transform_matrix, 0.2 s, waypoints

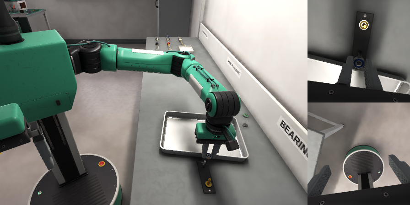R 575 -34 313, 0 0 -100, 0 -100 0, 110. L 611 452 91, -1 0 -100, -57 -82 1, 21. Base. Camera 857 73 592, -69 44 -57, 54 84 0
right matrix: 1.000 0.000 0.000 0.575 0.000 -1.000 -0.003 -0.034 0.000 0.003 -1.000 0.313; gripper: 0.110
left matrix: 0.821 -0.571 -0.006 0.611 -0.571 -0.821 -0.003 0.452 -0.003 0.005 -1.000 0.091; gripper: 0.021
base: 0.000 0.000 0.000

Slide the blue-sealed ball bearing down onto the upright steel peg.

right matrix: 1.000 -0.001 -0.001 0.577 -0.001 -1.000 -0.001 -0.035 -0.001 0.001 -1.000 0.313
left matrix: 0.821 -0.571 -0.005 0.606 -0.571 -0.821 0.000 0.452 -0.004 0.003 -1.000 0.077; gripper: 0.000
